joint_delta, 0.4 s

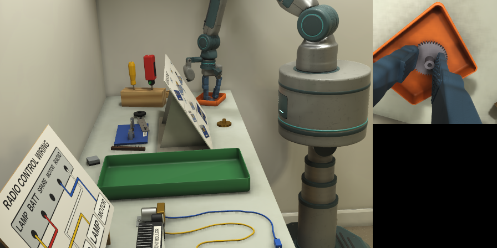R joints 35 48 114 11 16 29, 439 -273 24, 6 2 -100, 96 26 6, 26. Torso joints 246. Base. Camera 548 1839 657, 0 -94 -34, -100 2 -5

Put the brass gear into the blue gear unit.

R483436543480488511500 B500500500
